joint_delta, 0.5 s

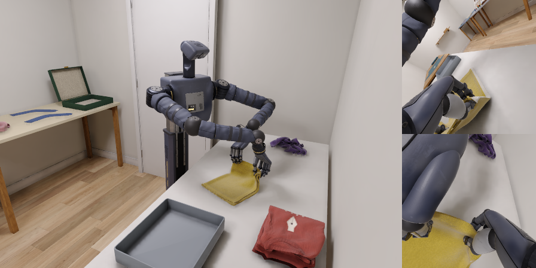R joints 76 -4 -90 52 89 -67 -37, 552 105 61, 1 -32 -95, -3 95 -32, 2, tips 15 41 122, 19 58 125, 4 58 125, -12 53 122, -28 54 109. L joints 61 54 -83 119 82 -40 -32, 421 81 87, 14 -13 -98, -5 99 -14, 0, tips 18 -44 122, 24 -59 126, 3 -57 126, -13 -50 122, -27 -53 109. Torso joints 707. Base. Camera 1372 -812 742, -77 53 -36, 56 83 2

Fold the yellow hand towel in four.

R502652570649566527451498t504525488i500483493m500493497r500499500l500500500 L556423504502453408628500t500478488i496518493m501509495r500499500l500500500 B500500500
